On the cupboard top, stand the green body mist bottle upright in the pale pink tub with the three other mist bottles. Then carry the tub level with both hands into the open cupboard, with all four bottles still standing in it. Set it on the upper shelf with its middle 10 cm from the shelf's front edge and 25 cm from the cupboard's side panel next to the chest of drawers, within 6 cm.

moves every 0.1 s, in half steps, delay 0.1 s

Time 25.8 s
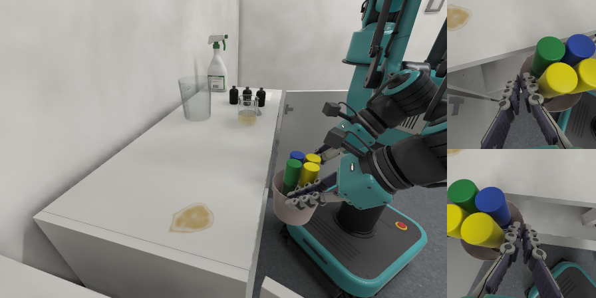C532 R544578355436576509530514594005e603450393 L534578331447575539541483590007e612453339

R499534504e497540500 L501532498e500542500
R499546504e497554497 L500546500e498552499
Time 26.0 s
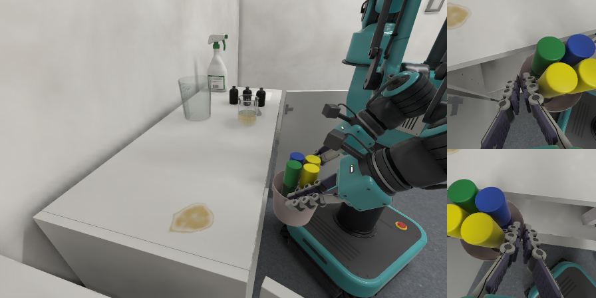C532 R544581355436576509530514594005e603453393 L534581331447575539541483590007e612456339

R499556504e497562495 L500554500e495560496
R500554506e495560496 L500554500e495560496
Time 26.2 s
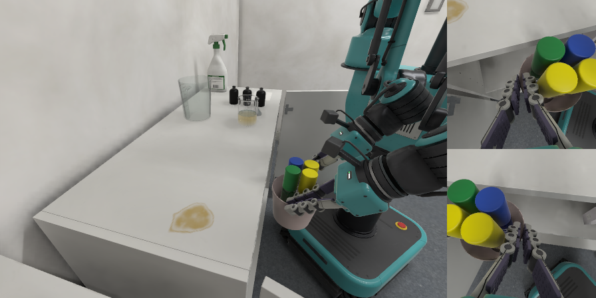C532 R543586355436576509530514594005e603458392 L534586331447575539541483590007e612461339

R499546504e496554499 L501544498e498552499
R500542506e497550500 L501542498e500550500
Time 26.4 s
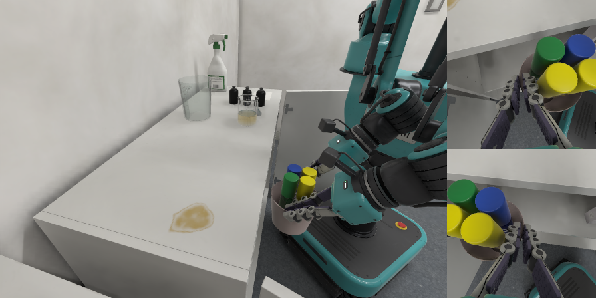C532 R543590355436576509530514594005e603462392 L534589331447575539541483590007e612465339

R500540506e499548502 L503540500e500548500
R500542506e497550500 L503542500e500550500
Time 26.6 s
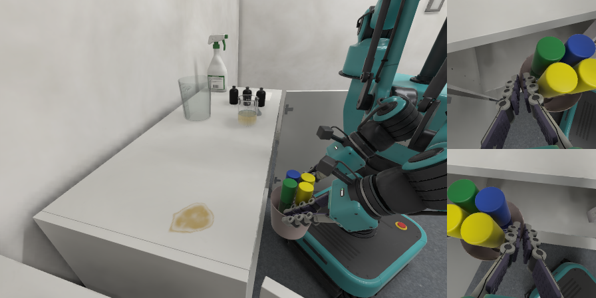C532 R544594355436576509530514594005e603466392 L534594331447575539541482590007e612469339

R499542504e497550500 L501542498e500550500
R499544504e497552500 L501542498e500550500
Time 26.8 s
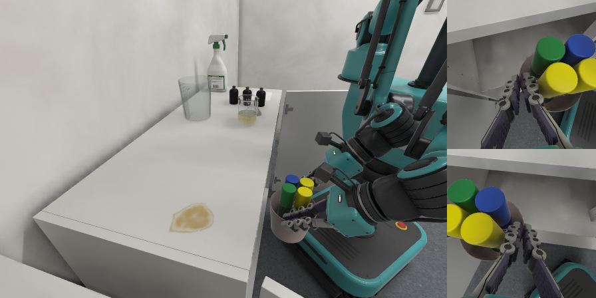C532 R544597355436576509530514594005e603470392 L534597331447575539541482590007e612473339

R499544504e497552500 L501542498e500550500
R499540504e497550500 L500540500e502548501
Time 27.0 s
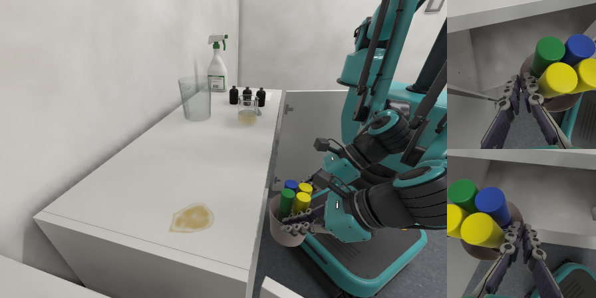C532 R543601355436576509530514594005e603474392 L534601331447575539541482590007e612477339

R499544504e497552500 L500542500e500550500
R499540504e499548502 L501538498e500548500
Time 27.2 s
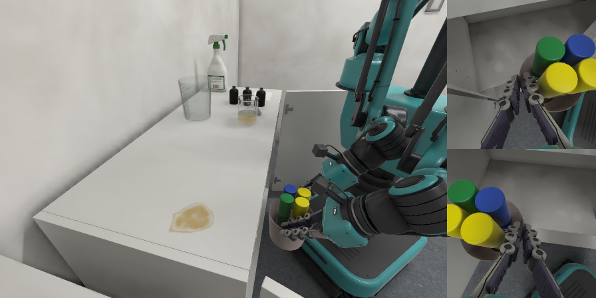C532 R543605355436576509530514594005e603477392 L534605331447575539541482590007e612480339

R500540506e499548502 L501538498e500548500
R502544504e499552502 L501542498e500552500
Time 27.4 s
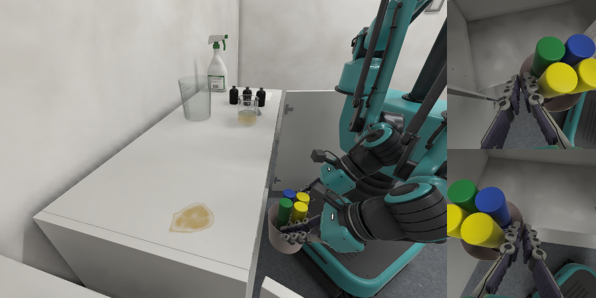C532 R543609355436576509530514594005e603481392 L534609331447575539541483590007e612484339

R500548506e499556502 L501548498e500556500
R499548504e498556499 L501548498e498556499
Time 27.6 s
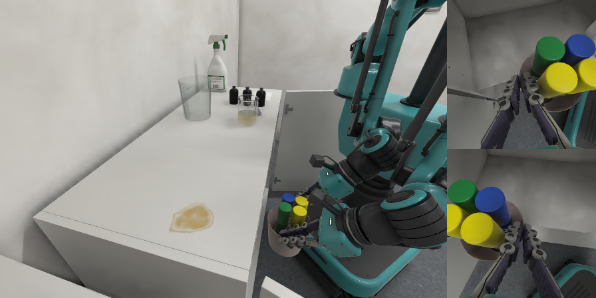C532 R544614355436576509531514594005e603485392 L534614331447576539541483590007e612488339

R499546504e497552500 L501544498e498552499
R499542504e497550500 L501540498e500548500
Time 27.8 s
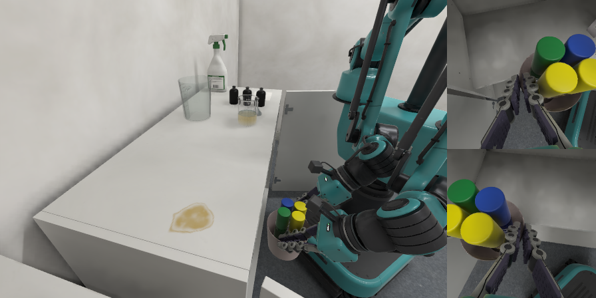C532 R543617355436576509530514594005e603489392 L534617331447575539541482590007e612493339

R500540506e497548500 L501540498e500548500
R499536504e499546502 L500536500e502544501
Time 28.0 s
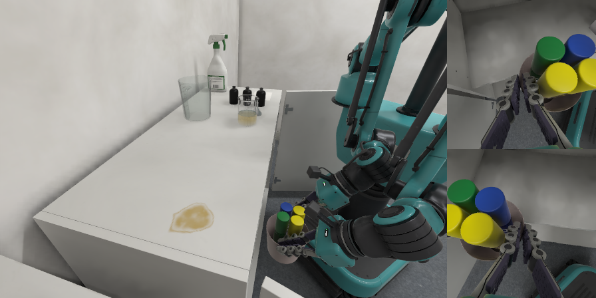C532 R544622355436576509530514594005e603493392 L534622331447575539541483590007e612496339

R499528504e500538506 L501526498e505538504
L501514498
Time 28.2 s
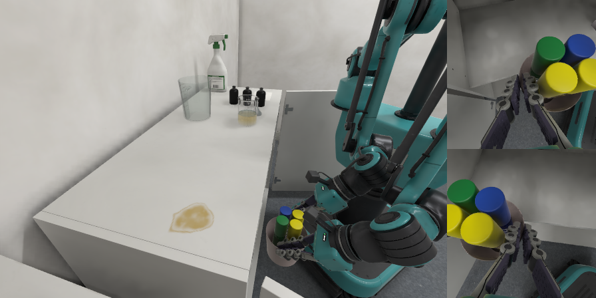C532 R543624355436576509530514594005e603496392 L534624331447575539541482590007e612499339

R500504506
hold
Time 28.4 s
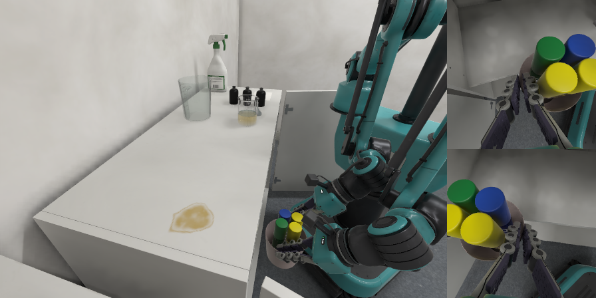C532 R543626355436576509530514594005e603497393 L534626331447575539541482590007e612501339

hold
R491502508 L490500502
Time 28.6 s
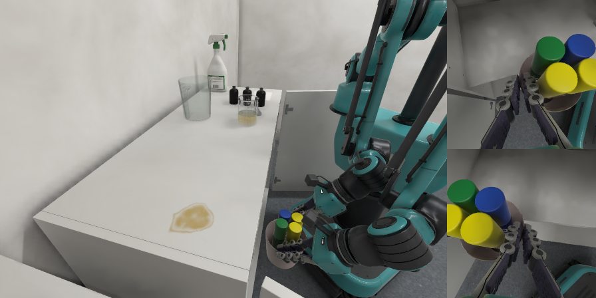C532 R544626355436576509530514594005e603497393 L534626331447575539541482590007e612501339

R480506512 L479504506
R460512519 L460510513
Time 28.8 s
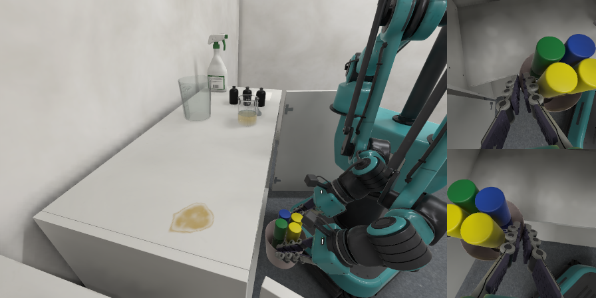C532 R542626356436576509531514594005e602498393 L533626331447575539541483590007e612501339

R444516523499504502500 L445516519
R426522532 L426522526501500498500
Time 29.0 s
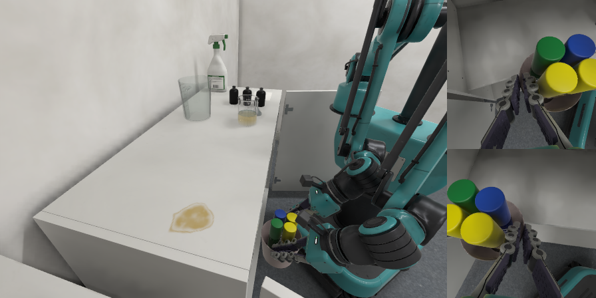C532 R537628358436576509531514594005e599499393 L528628333447576539541482589007e610503341

R412528539 L413526534
R403532544499504502500 L404530539
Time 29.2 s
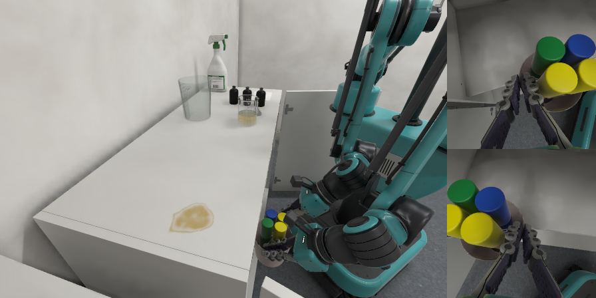C532 R530631360436576510531514594005e595502394 L520631336448576539542482589007e607507342

R399534548 L400532544
R401534552 L402532548
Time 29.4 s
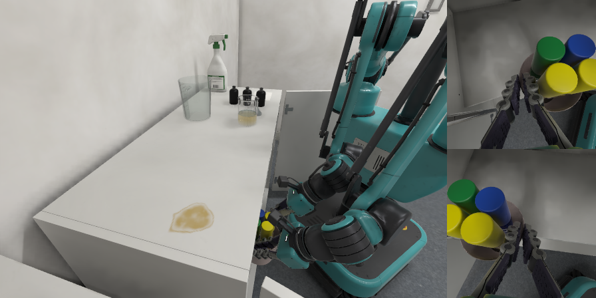C532 R522634364436577510531514594005e589505396 L512634340448576539542482589007e603512345

R402534554499502502500 L406534549500496500500
R411534553499500502500 L415532548
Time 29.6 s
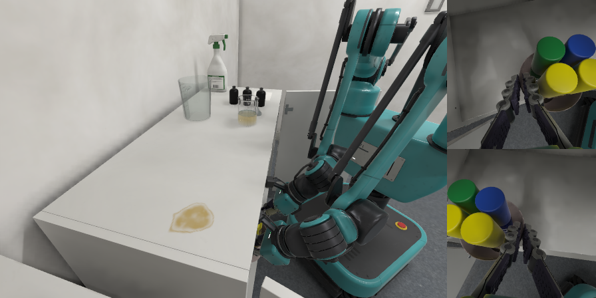C532 R514637368436577510531514594005e584508398 L504637344448576539541482589007e600517348

R422532549 L426530545500494500500
R441530542499500502500 L445528534
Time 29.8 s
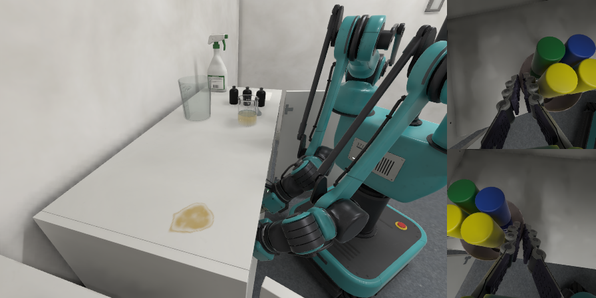C532 R509639371436577509531514594005e579511400 L499639346448576539541482590007e597522351

R459526530 L461526525
R476522519 L478520513
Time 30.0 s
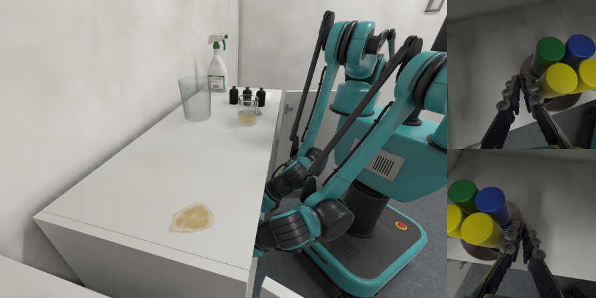C532 R505642374436577508530515594005e576513402 L495642349447576538540483590007e596525353

R487516512 L489516507
hold
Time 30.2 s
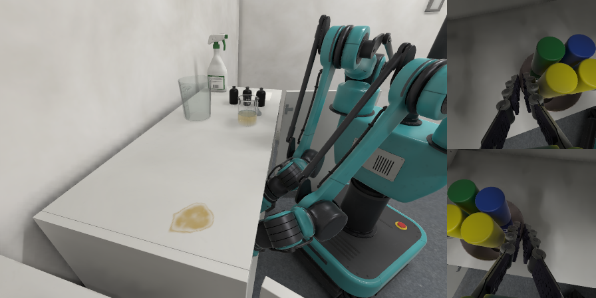C532 R503644374436576508530514594005e575515402 L494644350447576538540483590007e595528353

R498502506
hold
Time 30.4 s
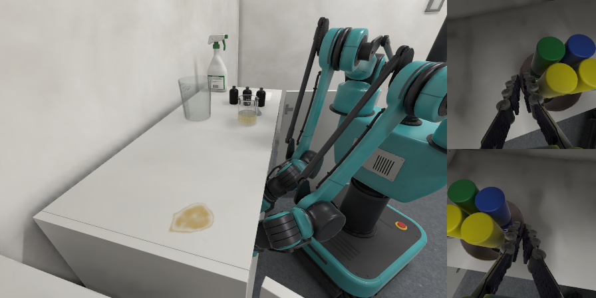C532 R503644375436576508530515594005e575516402 L494644350447576538540483590007e595528353

hold
R500498500500500500500 L500498500500500500500
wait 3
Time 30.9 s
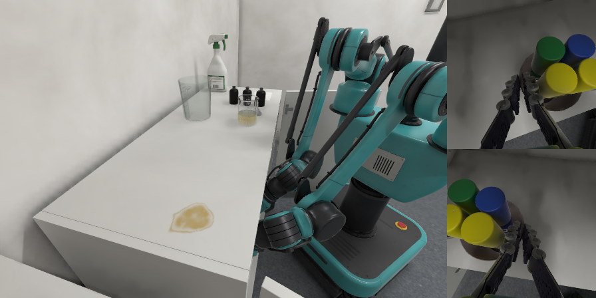C532 R503644375436576508529514595005e575516402 L494644350447576538541484590007e595528353

R502496501500500500500 L502496501500500500500
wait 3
R502496501500500500510 L500496500501500498510
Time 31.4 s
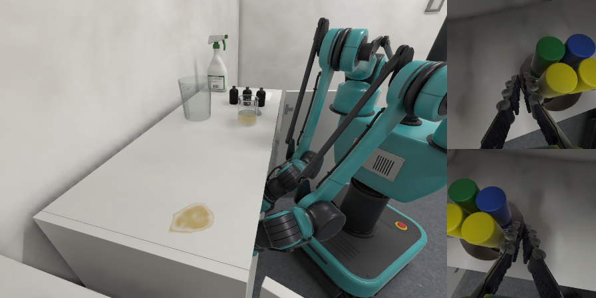C532 R503644375436576509529514595005e575516402 L494644350447576538541484590007e595528353

R500496500499500502507 L500496500501500498507
hold
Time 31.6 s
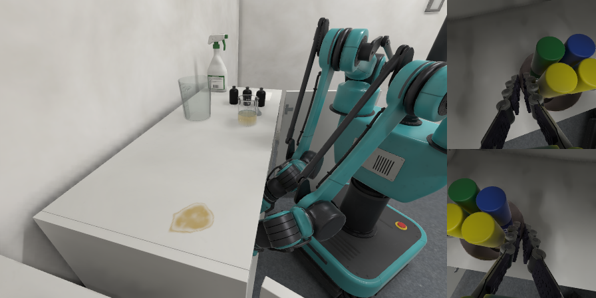C532 R503644375436576509529514595013e575516402 L494644350447576538541484590011e595528353

L502498501
R500496500 L502496501
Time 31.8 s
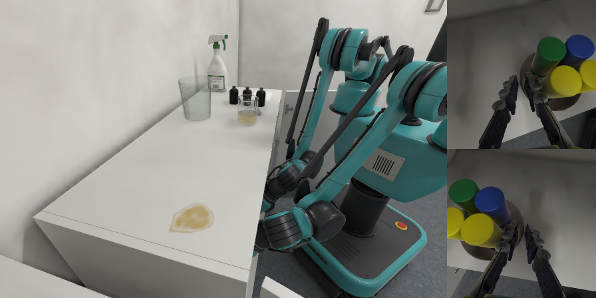C532 R503644375435576508529514595013e575516402 L494644350447576538541483590014e595528353

R500486503499502502500 L501486498502498501500
R500474506500504503500 L500474497504496501500
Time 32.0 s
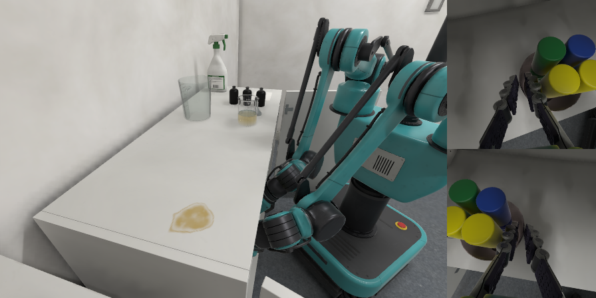C532 R503644375435576508529514595013e575516402 L494644350447576538540483590014e595528353

R504464508502504504500 L500464494
R509458511502504504500 L502458488
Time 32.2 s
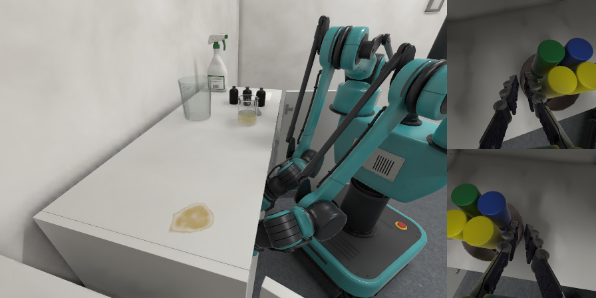C532 R503641375435575509530515594013e576513402 L494641349446575538539482590014e595526353

R525456514504506498500 L512456473
R547450516507508495500 L525452455
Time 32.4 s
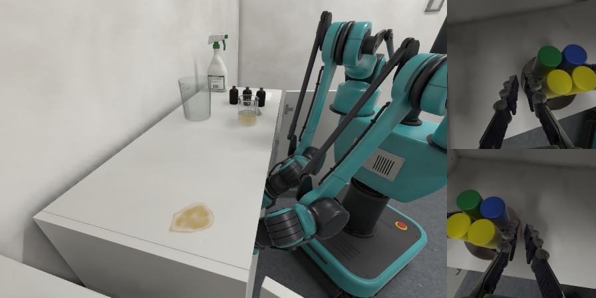C532 R504638376435575511531514594013e577510403 L494638348446575539539482590014e596523352

R570440510508508491500 L545444444
R588430501506508492518 L562436440499500502517
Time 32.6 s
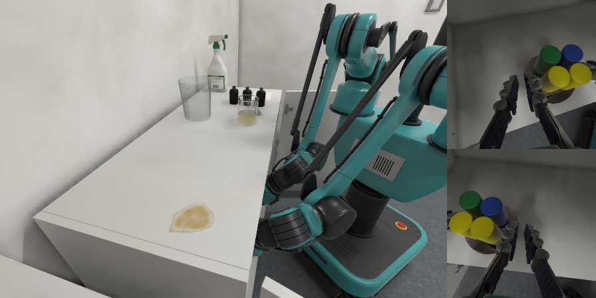C532 R509634377437576514534511593013e580505403 L497634343446575538539482590014e598519350

R596424492 L573430441
R596424489503504497540 L575428446500500500540
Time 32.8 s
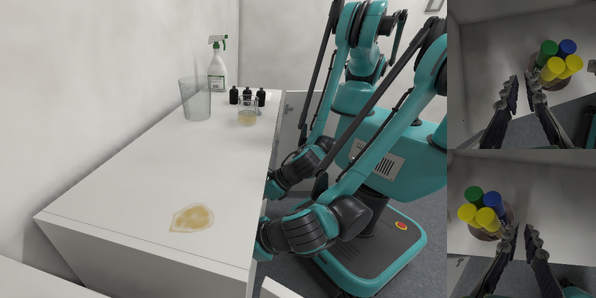C532 R517628377438577516536509593014e585499403 L503629338446575538539482590023e601513347

R586430489501502498540 L568434453500500500532
R573442491500500500529 L559444461500500500513
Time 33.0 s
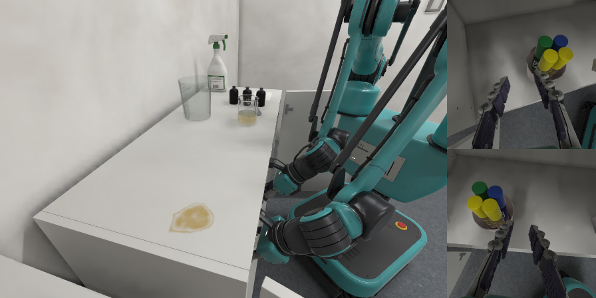C532 R524622376439577517536509593054e590493403 L509623334446575538539482590055e605507345

R553458493499498502500 L543460474
R534472494 L527474484
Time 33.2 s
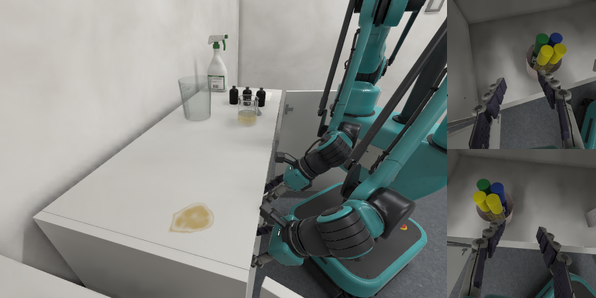C532 R530618375438577516536509593060e594489403 L513619331446575538539482590060e608503344

R517484499499498502500 L514486493
L505492497
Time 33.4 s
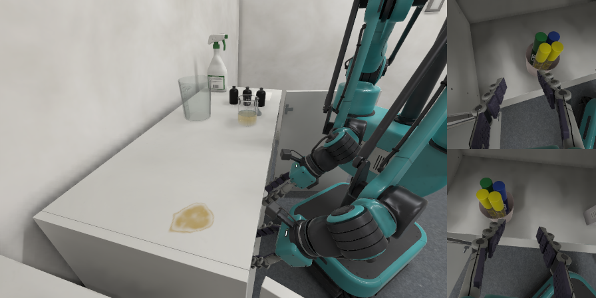C532 R532617375438577516535509593060e596488404 L514618330446575538539482590060e609501344

hold
hold
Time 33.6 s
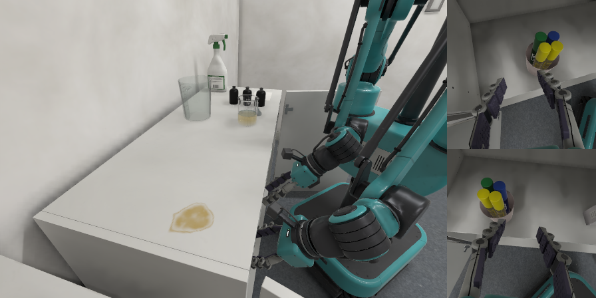C532 R532616375438577516535510593060e596488404 L515618330446575538539482590060e609501344

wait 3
R499498502 L499496504
R497498503 L498498506
hold
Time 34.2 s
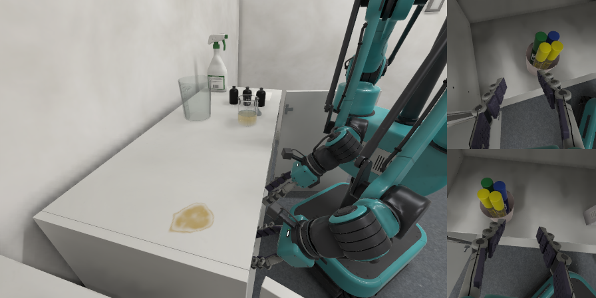C532 R532616375438577516535510593060e596488404 L514618330446575538539482590060e609501344

hold
R500498503
